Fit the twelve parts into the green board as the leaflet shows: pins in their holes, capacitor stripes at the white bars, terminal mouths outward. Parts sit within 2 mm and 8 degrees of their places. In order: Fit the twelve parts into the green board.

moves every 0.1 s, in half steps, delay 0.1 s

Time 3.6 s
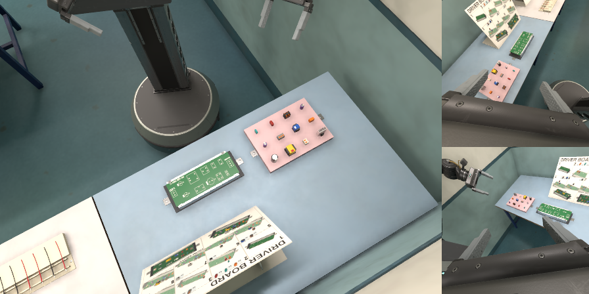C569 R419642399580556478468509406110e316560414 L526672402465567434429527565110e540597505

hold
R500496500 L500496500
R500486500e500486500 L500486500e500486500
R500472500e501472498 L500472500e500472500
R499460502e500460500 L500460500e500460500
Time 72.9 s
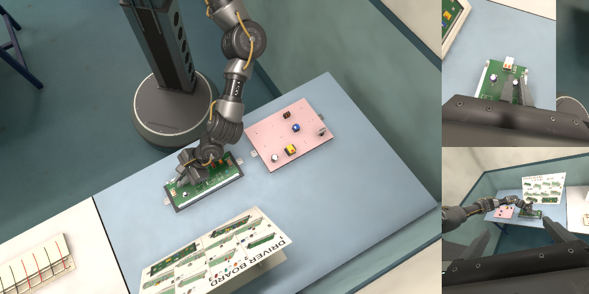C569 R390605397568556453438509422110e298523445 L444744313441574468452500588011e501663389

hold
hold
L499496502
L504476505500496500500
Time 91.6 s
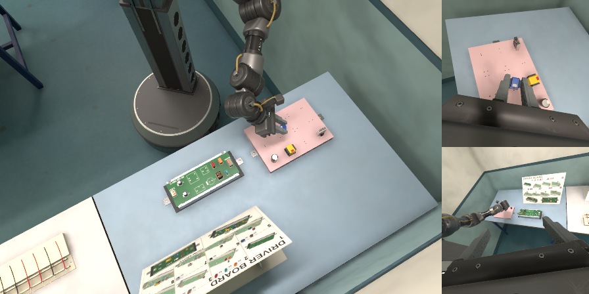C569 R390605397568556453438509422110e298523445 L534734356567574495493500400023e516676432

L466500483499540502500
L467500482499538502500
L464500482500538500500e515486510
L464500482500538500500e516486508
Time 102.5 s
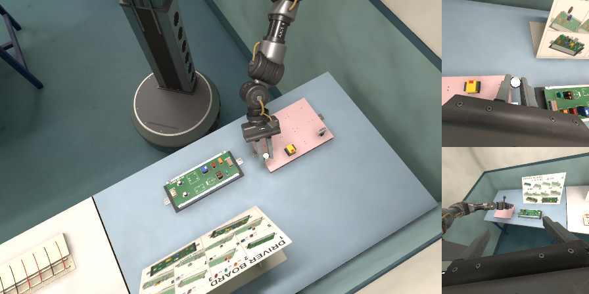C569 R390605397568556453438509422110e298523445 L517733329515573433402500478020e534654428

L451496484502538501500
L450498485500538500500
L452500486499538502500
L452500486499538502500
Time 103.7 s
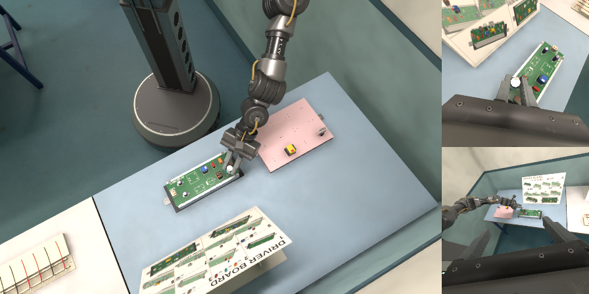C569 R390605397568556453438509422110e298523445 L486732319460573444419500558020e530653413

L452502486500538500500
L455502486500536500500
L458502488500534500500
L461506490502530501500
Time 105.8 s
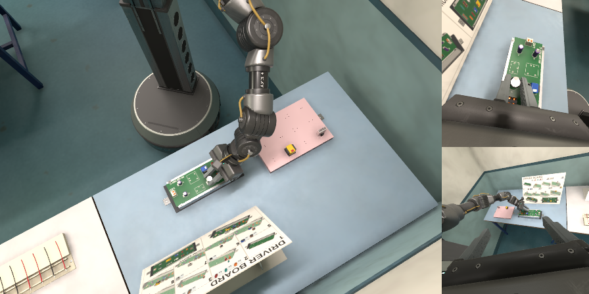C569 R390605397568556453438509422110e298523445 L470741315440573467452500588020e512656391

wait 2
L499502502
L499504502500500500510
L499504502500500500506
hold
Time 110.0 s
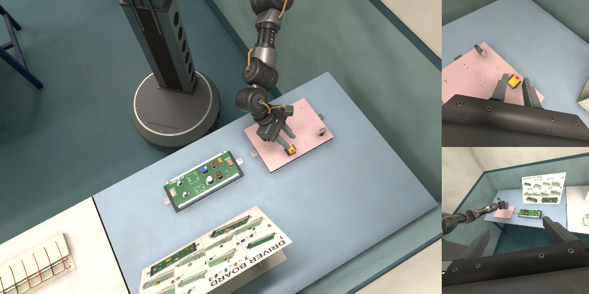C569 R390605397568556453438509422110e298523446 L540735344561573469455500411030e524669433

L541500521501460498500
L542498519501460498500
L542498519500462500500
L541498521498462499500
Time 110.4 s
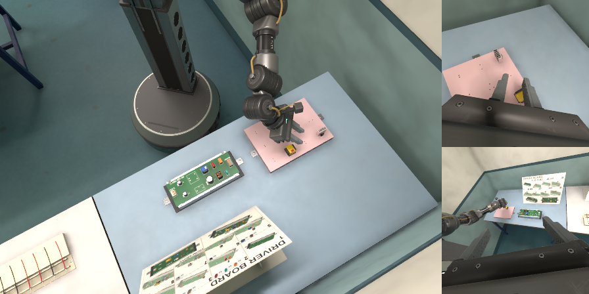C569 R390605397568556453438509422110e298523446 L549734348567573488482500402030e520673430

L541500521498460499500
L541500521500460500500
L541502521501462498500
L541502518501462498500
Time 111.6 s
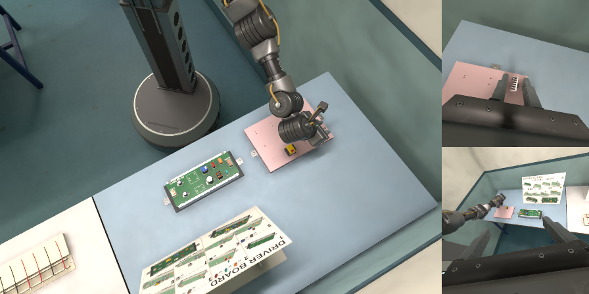C569 R390605397568556453438509422110e298523446 L570743359560573533548500412030e511671407

L498512499
hold
hold
L499500502499500502470
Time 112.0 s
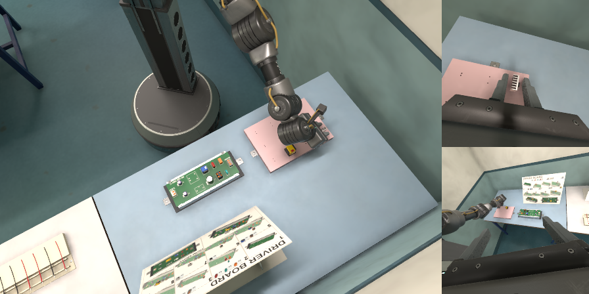C569 R390605397568556453438509422110e298523446 L570745359560573533548500412030e509670405

hold
L500500500500500500500
hold
hold
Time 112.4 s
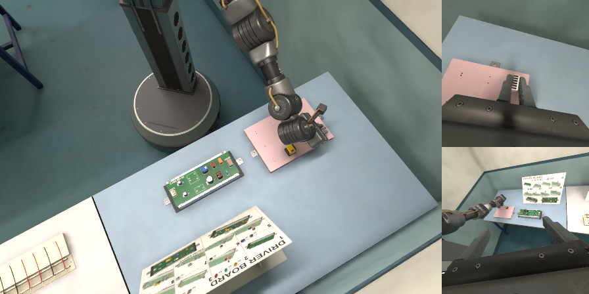C569 R390605397568556453438509422110e298523446 L570745359560573532548500412011e510670405

hold
L500496500
L500486500
L497474501500502500500
L492458497500508500500
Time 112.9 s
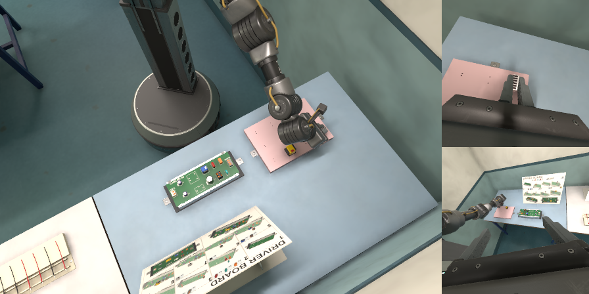C569 R390605397568556453438509422110e298523446 L570744359560573533548500412011e510670406

L484446492500514500500
L473446486500522500500
L464456482500530500500
L459470479500536500500
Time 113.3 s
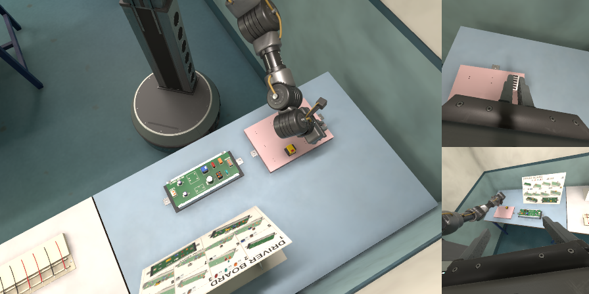C569 R390605397568556453438509422110e298523446 L566734357563573526538500408011e514672415

L457480478500538500500
L455490477500540500500
L455498477500540500500
L455500477500538500500
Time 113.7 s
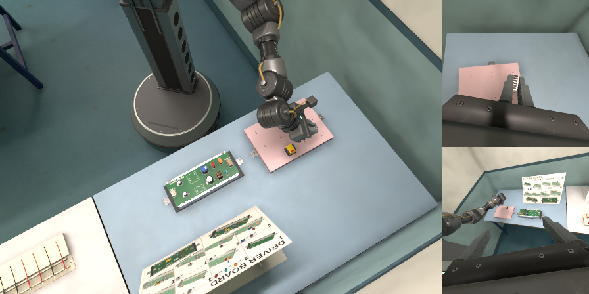C569 R390605397568556453438509422110e298523446 L557729352568573508511500401011e517673424

L455500477500538500500
L454500476500538500500
L453502478500540500500
L453500478500540500500e509496520
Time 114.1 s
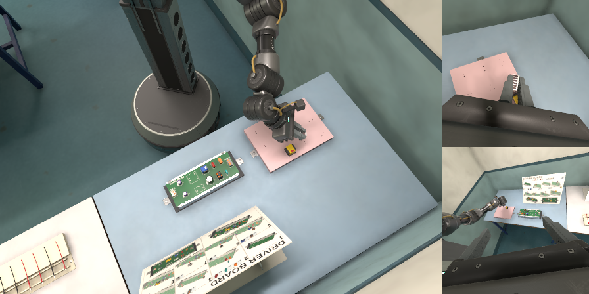C569 R390605397568556453438509422110e298523446 L548729347568573489484500401011e519673429

L455498477499538502500e508494517
L454500479499538502500
L455498477500538500500
L453502478502538501500
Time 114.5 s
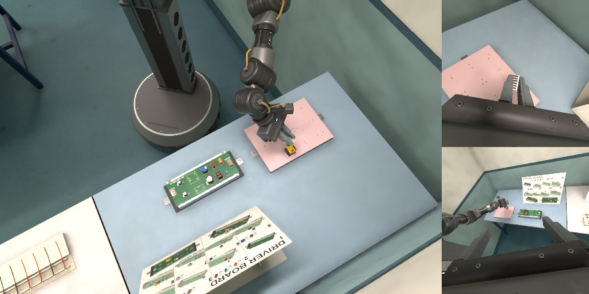C569 R390605397568556453438509422110e298523445 L538729342561573470456500410011e522670432

L454500476500540500500
L453500478500540500500
L453500478500540500500
L453500478499538502500
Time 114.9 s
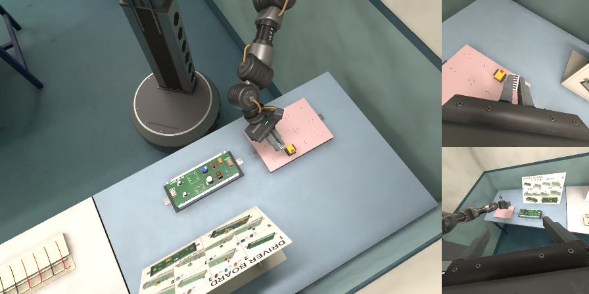C569 R390605397568556453438509422110e298523445 L528729337551573454433500426011e526666432

L453500478499538502500
L453500478500540500500
L453500478500540500500e509488494
L453498478500538500500
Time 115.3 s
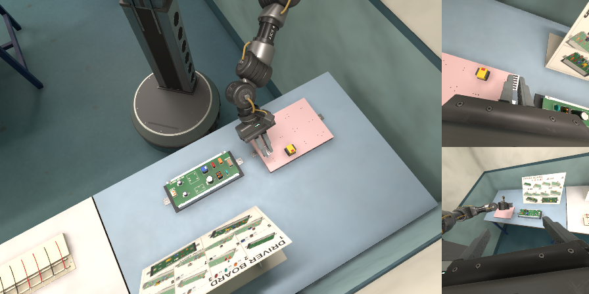C569 R390605397568556453438509422110e298523445 L518730332536573442415500448011e529662430

L452498479501538503500
L452498479499540502500
L453500480500540500500
L453500480500538500500
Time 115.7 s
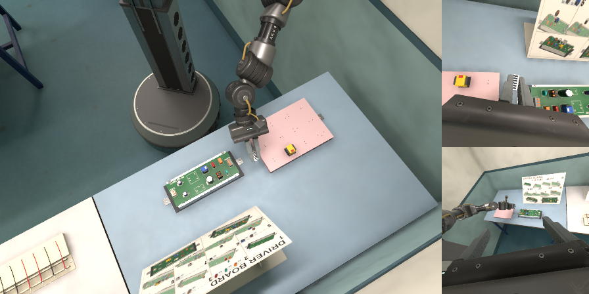C569 R390605397568556453438509422110e298523445 L508729328518573434403500474011e531660428

L453500478500538500500
L452500479500540500500
L453498480500538500500
L453498480502538501500
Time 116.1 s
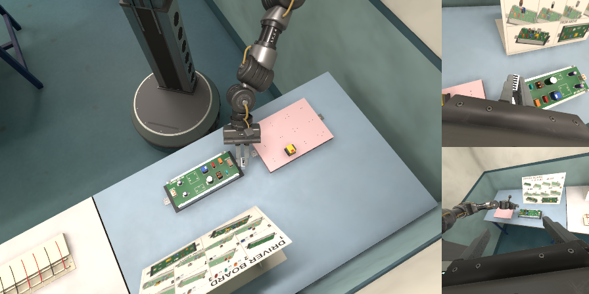C569 R390605397568556453438509422110e298523445 L498730323498573432400501503011e531658424

L452500479502540501500
L453498480499538502500
L452500482499538502500
L452500482500538500500
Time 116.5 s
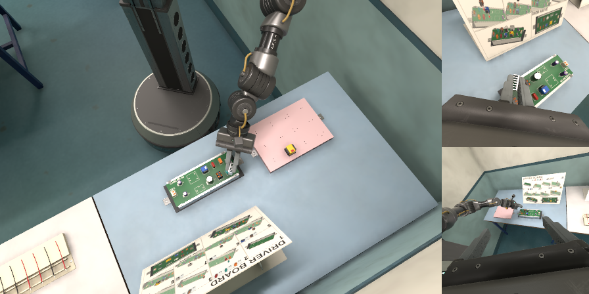C569 R390605397568556453438509422110e298523445 L488729319479573435405500531011e529657418

L451500481500540500500
L453498480500540500500
L453498480500538500500
L453500480502538501500
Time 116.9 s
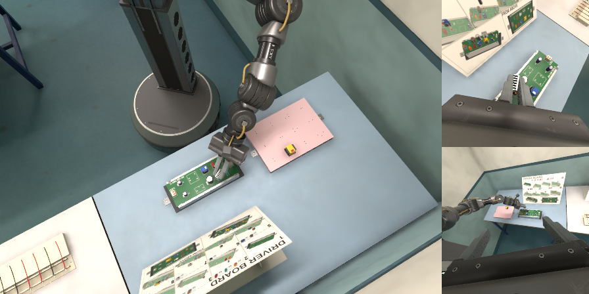C569 R390605397568556453438509422110e298523445 L478729315462573443417500556011e525657409

L452502482502540501500
L455502481501538498500
L457504482501534498500
L462504486500530500500
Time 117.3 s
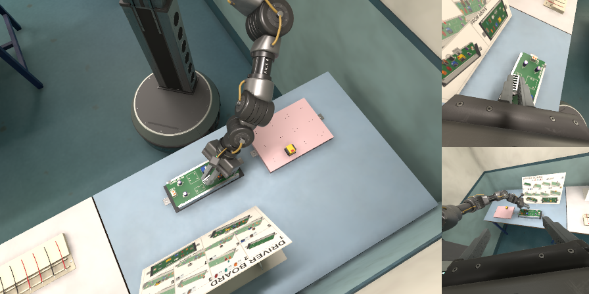C569 R390605397568556453438509422110e298523445 L468730311447573457437500577011e517656397

L467510489500526500500
L481522493500516500500
L493534496500508500500
L500534500
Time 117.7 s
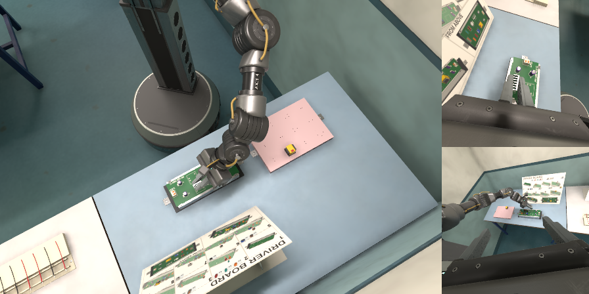C569 R390605397568556453438509422110e298523445 L461733308440573467452500588011e508655387

L500524500
L502514501
hold
hold
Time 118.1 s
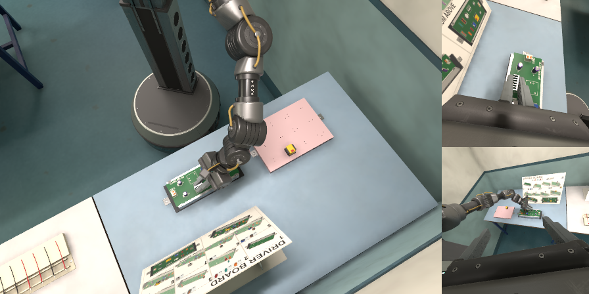C569 R390605397568556453438509422110e298523445 L461738308440573468453500588011e504657385

hold
L500502500
L499506502
L497508501
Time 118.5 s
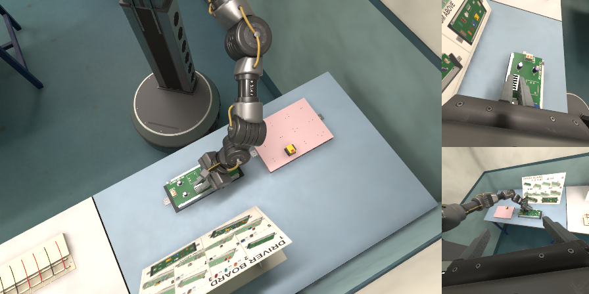C569 R390605397568556453438509422110e298523445 L461739308440573468453500588011e504657385

L500506500
L500504500
L500504500
L500506500
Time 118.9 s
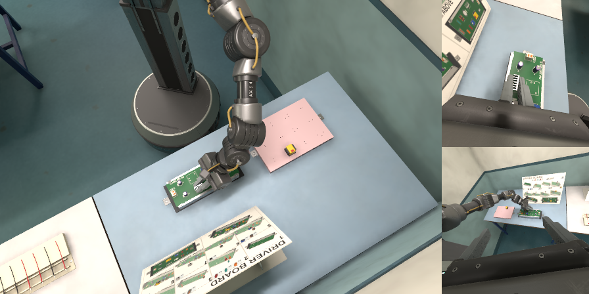C569 R390605397568556453438509422110e298523445 L461740308440573468453500588011e503657385

L502506501
hold
hold
hold
hold
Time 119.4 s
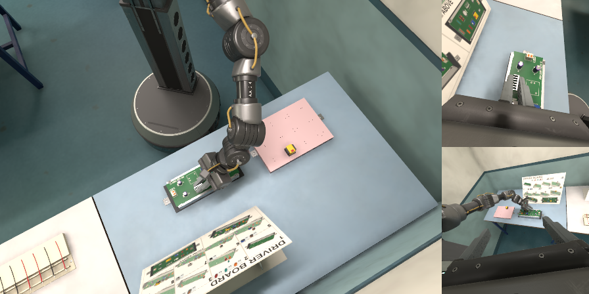C569 R390605397568556453438509422110e298523445 L461740308439573468453500588011e503657384

L502504501
L504504500
hold
hold
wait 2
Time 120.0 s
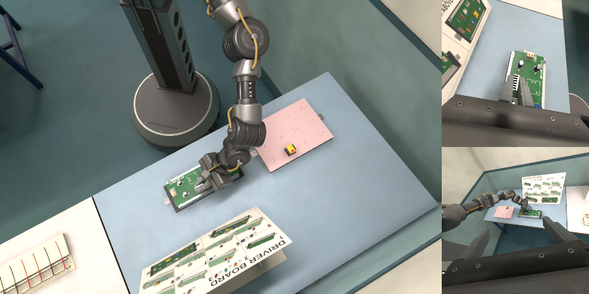C569 R390605397568556453438509422110e298523445 L461741308440573468453500588011e503657384

L500502500
hold
hold
hold
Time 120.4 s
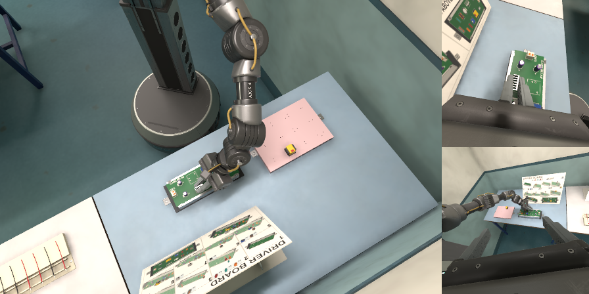C569 R390605397568556453438509422110e298523445 L461741308440573468453500588011e502658384

hold
L499502502500500500510
L499502502500500500506
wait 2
L500500500
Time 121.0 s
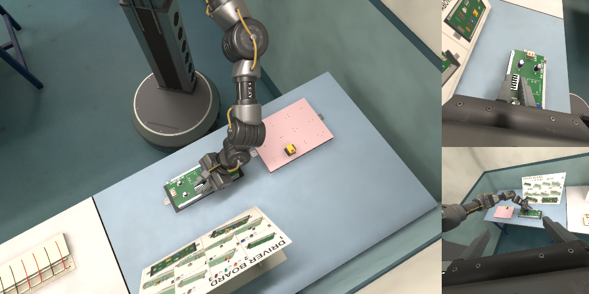C569 R390605397568556453438509422110e298523445 L461741308440573468453500588017e502658384

hold
L500496500
L502476501
L513460506502500497500
L547466520506500487500e547482522
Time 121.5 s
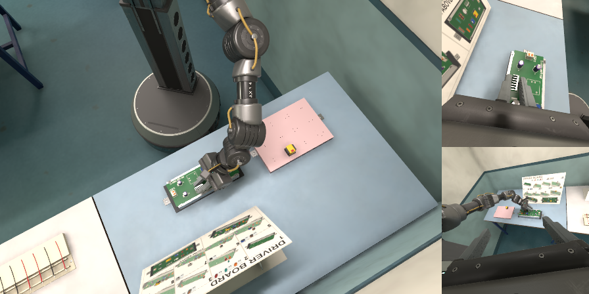C569 R390605397568556453438509422110e298523445 L461739308440573468453500588017e504657385

L578480534510500480529e550476522
L597492541512500477500
L601498542512500477500
L602502545515500476500
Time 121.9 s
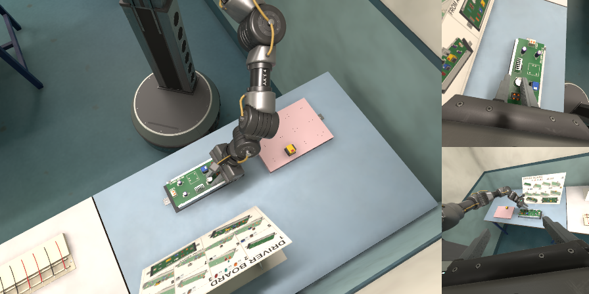C569 R390604397568556453438509422110e298523446 L476734314449582472453500588029e514652389

L600502544515500476500
L599502541513500475500
L602504545513500475500
L602502545513500475500
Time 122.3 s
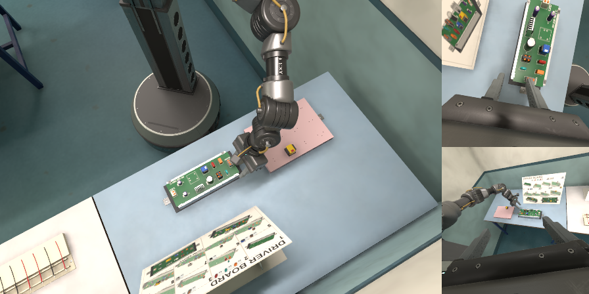C569 R390605397568556453438509422110e298523445 L497735323465591481452500588046e521645392

L602502545513500475500
L600502544513500475500
L598502542513500475500
L593508539513500475500
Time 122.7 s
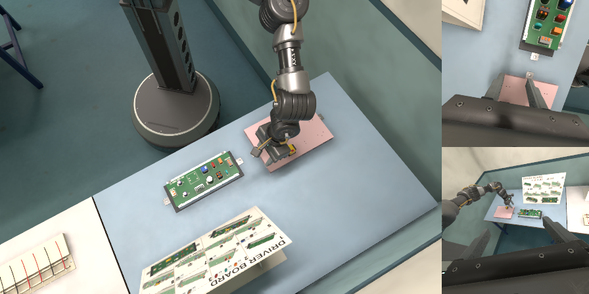C569 R390605397568556453438509422110e298523445 L519736333482598490452500588046e526640394

L585516537513500480500
L571526530511500483500
L552536523507500485500
L526542511
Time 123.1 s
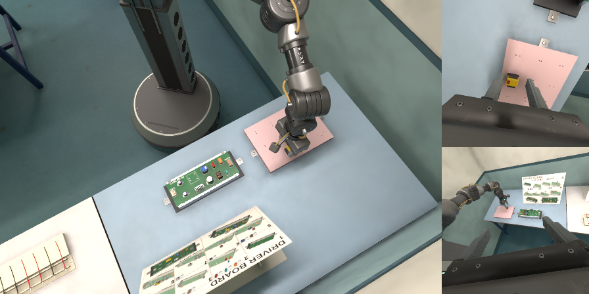C569 R390605397568556453438509422110e298523446 L537739341496600499452500588046e525639392

L510542504
L500534500
L498522499
hold
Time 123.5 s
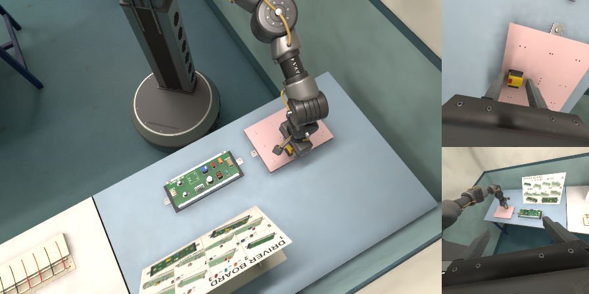C569 R390605397568556453438509422110e298523446 L540747342499600500452500588046e519645389

L500502500
hold
hold
hold
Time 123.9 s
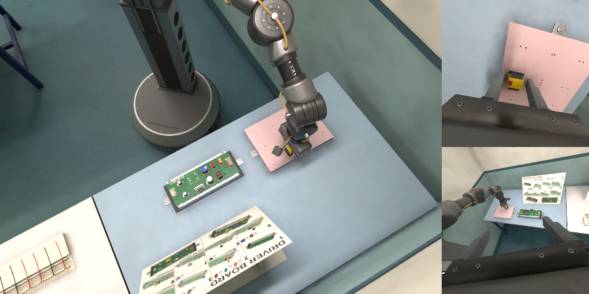C569 R390605397568556453438509422110e298523445 L540748342500600500452500588046e518646388

L500500500501500498460
L500500500501500498460
L498500499500500500460
L500500500500500500490
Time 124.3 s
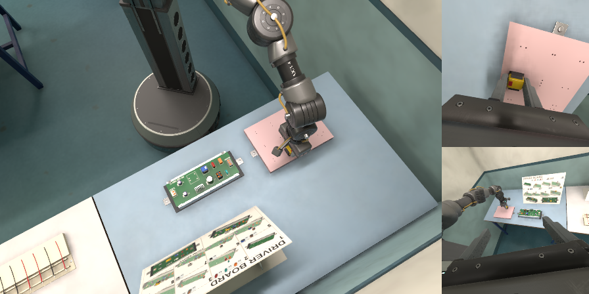C569 R390605397568556453438509422110e298523445 L540749342500600500452500588031e517646388

L500492500500500500490
L500480500500500500490
L496462500500498500500e539464517
L485446498500492500500
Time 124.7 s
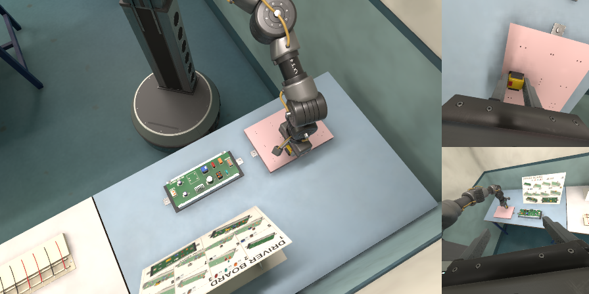C569 R390605397568556453438509422110e298523445 L540746342501600500452500588031e519644389

L468440494499484502500
L447442486499474502500
L434458480502466501500
L427478478502462501500
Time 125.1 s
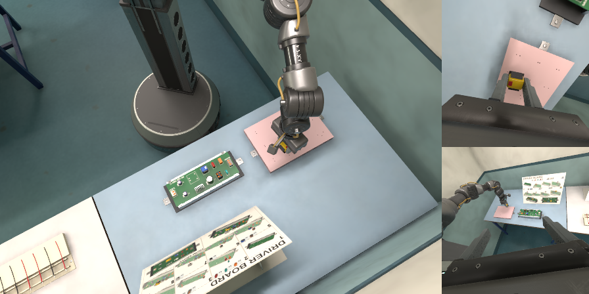C569 R390604397568556453438509422110e298523446 L532734340500600499440501580031e527636393

L425494477500462500500
L427500478500462500500
L426500480500462500500
L426498482500460500500
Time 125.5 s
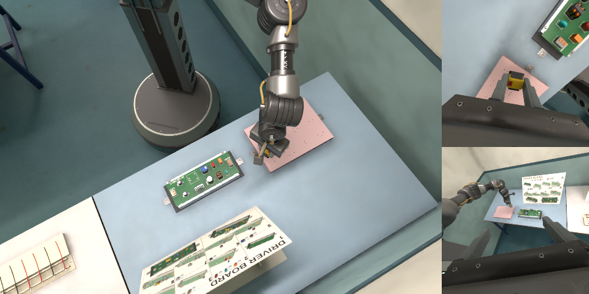C569 R390605397568556453438509422110e298523446 L517733335500600500420500560031e524638390

L425498481500460500500
L426500480500462500500
L426500480500462500500
L427500481500460500500
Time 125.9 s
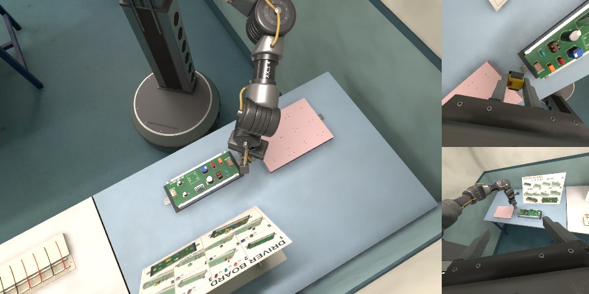C569 R390605397568556453438509422110e298523446 L501733331500600500406500535031e517642385

L427500481500460500500e461502468
L426498480500460500500e460494466
L427498481500462500500e459496467
L426500482500462500500e455500470
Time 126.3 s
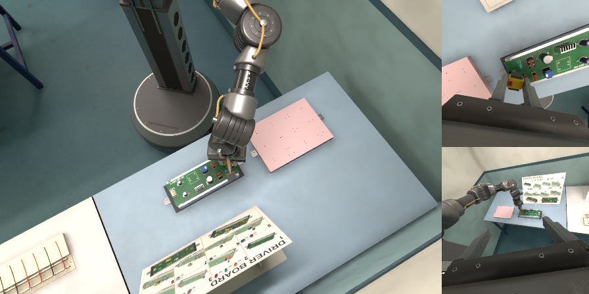C569 R390605397568556453438509422110e298523445 L486733326500600500400500506031e509643379

L426500482500462500500e452500470
L428498483500462500500e451502472
L428500483500462500500e449504473
L431502483500462500500
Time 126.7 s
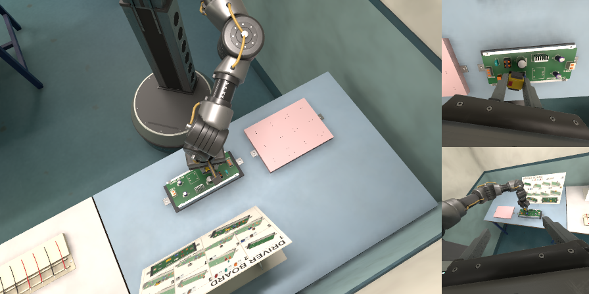C569 R390605397568556453438509422110e298523445 L470733322500600500402500478031e499643372

L434504485500464500500
L444506488500470500500
L459516491500478500500
L480532495
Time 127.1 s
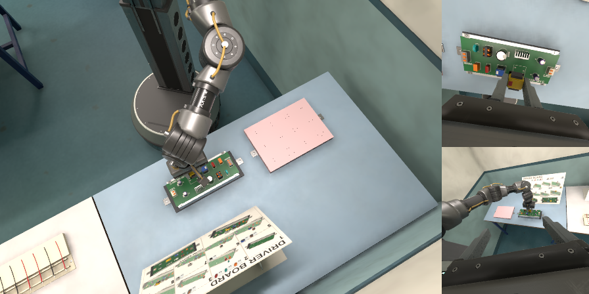C569 R390605397568556453438509422110e298523446 L457734319500600500411500455031e488645368

L496538500
L500532500
L500518500
hold
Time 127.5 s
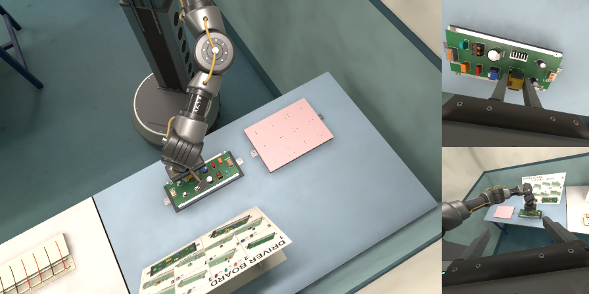C569 R390605397568556453438509422110e298523446 L456741319500600501412500453031e482648367

L500502500
L500500500
L500500500500498500500
hold
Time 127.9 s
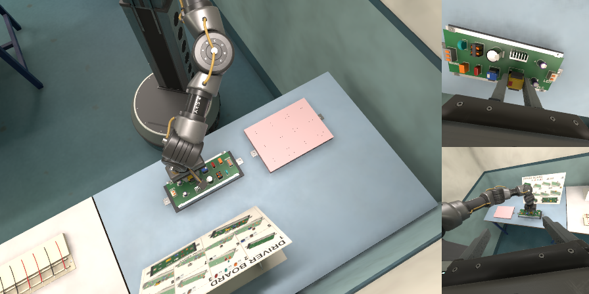C569 R390605397568556453438509422110e298523446 L456742319500600500412500453031e482649368

hold
L500502500
L500504500
L500506500
L500506500
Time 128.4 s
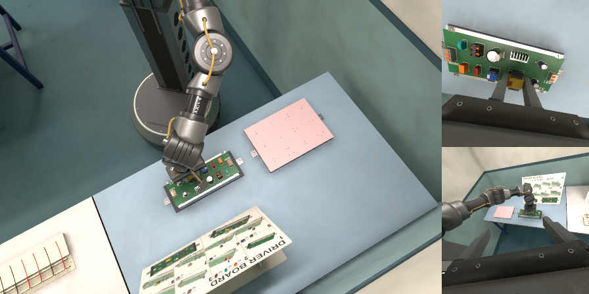C569 R390605397568556453438509422110e298523446 L456742319500600500412500452031e481649368

L499506502
L499504502
L500504500
L500504500
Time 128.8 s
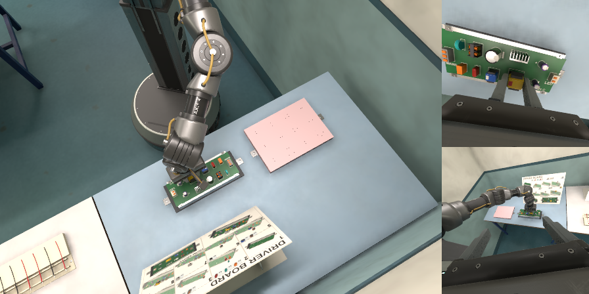C569 R390605397568556453438509422110e298523446 L456744319500600500412500452031e481649368

L500502500
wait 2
L500500500
L500502500500500500510
L500504500500500500506
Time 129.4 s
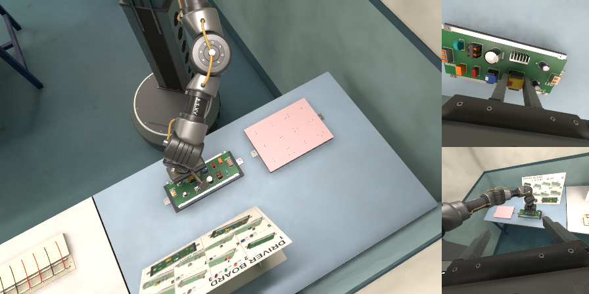C569 R390605397568556453438509422110e298523446 L456744319500600500412500452031e480650368

hold
hold
L500496500
L500482500
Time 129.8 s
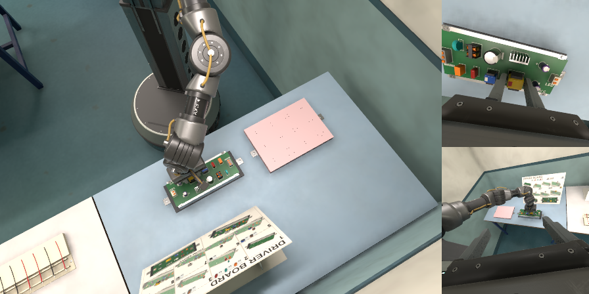C569 R390605397568556453438509422110e298523446 L456745319500600500412500452037e480650368

L500462500
L498442503
L496426507500500500540e535466496
L494420513500500500540e539450491
